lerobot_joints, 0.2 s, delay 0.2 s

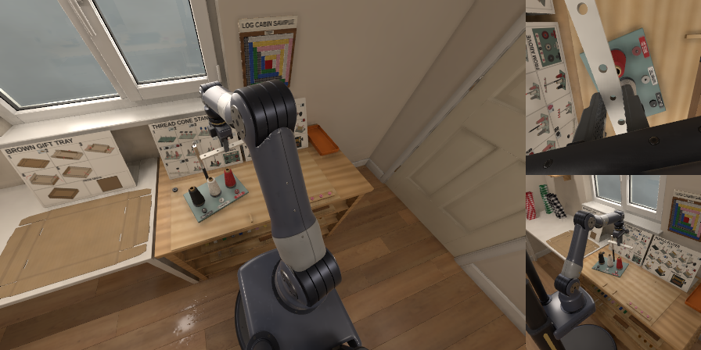R joints -12 42 61 0 77 88, 591 113 1032, 1 -1 -100, -97 -25 0, 23. Torso joints 513. Base. Camera 14 131 1533, 60 -19 -78, -31 -95 0
{"j1.pos": -12.1, "j2.pos": 41.6, "j3.pos": 61.1, "j4.pos": -0.3, "j5.pos": 76.9, "j6.pos": 87.8, "grip.pos": 21, "t1.pos": 512.9, "forward.pos": 0.0, "left.pos": 0.0, "turn_left.pos": 0.0}

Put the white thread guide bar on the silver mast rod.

{"j1.pos": -20.2, "j2.pos": 46.1, "j3.pos": 44.3, "j4.pos": -0.2, "j5.pos": 89.1, "j6.pos": 91.7, "grip.pos": 11, "t1.pos": 512.9, "forward.pos": -0.2, "left.pos": 0.0, "turn_left.pos": 0.0}
